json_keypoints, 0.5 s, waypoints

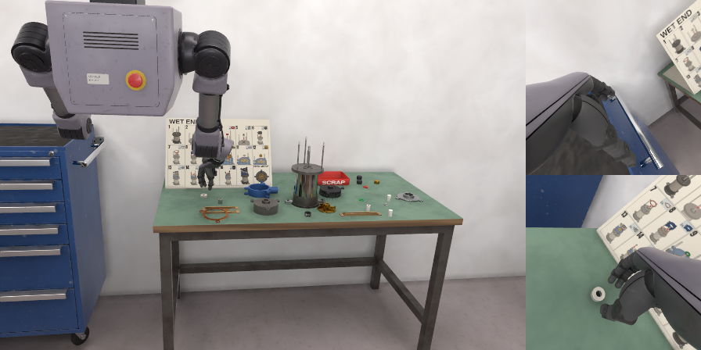R 611 -171 53, 0 0 -100, 82 58 0, 38, tips 15 20 124, 23 73 125, 5 73 125, -11 40 66, -27 38 60. L 590 285 413, 0 0 -100, -100 0 0, 96, tips 15 12 123, 26 -105 124, 5 -106 125, -16 -106 122, -40 -102 103. Base. Camera -1109 -287 653, 95 -7 -30, -6 -100 4
{"right": {"points": [610.7, -170.8, 172.8, 586.9, -188.2, 52.9, 634.2, -154.6, 52.7], "thumb": [15.0, 20.3, 123.9], "index": [22.8, 73.1, 125.1], "middle": [5.0, 73.5, 125.1], "ring": [-11.3, 40.0, 66.3], "little": [-27.1, 37.8, 59.5]}, "left": {"points": [589.5, 284.7, 532.5, 531.5, 284.7, 412.6, 647.5, 284.6, 412.5], "thumb": [15.0, 12.0, 123.1], "index": [25.9, -105.5, 124.4], "middle": [5.0, -106.2, 125.3], "ring": [-16.1, -106.3, 121.7], "little": [-39.7, -102.0, 103.2]}, "base": [0.0, 0.0, 0.000]}

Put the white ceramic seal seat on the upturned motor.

{"right": {"points": [614.3, -156.8, 134.9, 589.1, -175.1, 15.4, 636.5, -141.5, 14.4], "thumb": [15.1, 20.5, 124.2], "index": [22.9, 73.1, 125.1], "ring": [-11.2, 40.0, 65.7], "little": [-26.9, 38.1, 58.7]}, "left": {"points": [589.8, 284.8, 532.7, 531.7, 284.7, 412.7, 647.7, 284.7, 412.7], "index": [25.9, -105.4, 124.4]}}
